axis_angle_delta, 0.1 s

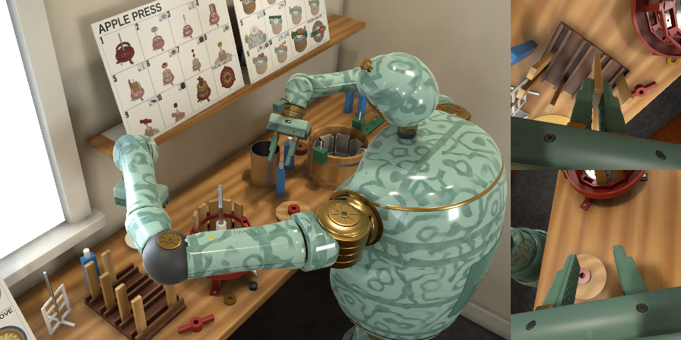R 442 -86 184, -17 64 -75, 96 27 1, 41. L 493 354 208, 1 0 -100, -92 -38 -1, 9. Base. Camera -287 916 1057, 51 -63 -59, -77 -63 1

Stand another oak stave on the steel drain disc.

right position: 0.0 0.0 0.0
left position: -1.8 -5.1 3.5; rotation: -0.02 0.03 1.00 16.5; gripper: 0.0
base: 0.0 0.0 0.0
